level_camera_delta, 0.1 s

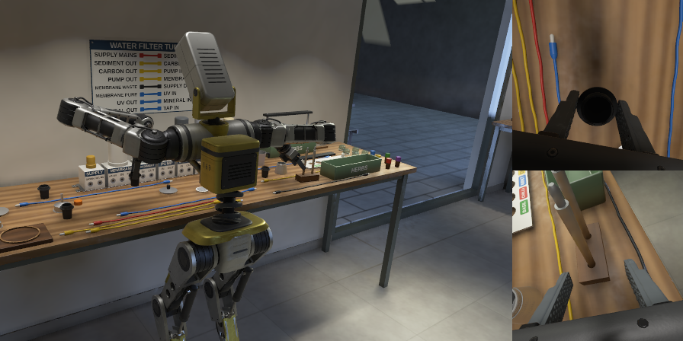R 252 639 2070, 62 71 34, 48 0 -88, 66. L -437 595 1668, -16 99 -6, -36 0 93, 47. Base. Camera 727, 2 31 95, 100 -7 0

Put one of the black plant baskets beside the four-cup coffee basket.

R500500500 L462500481500500501498 B500500500
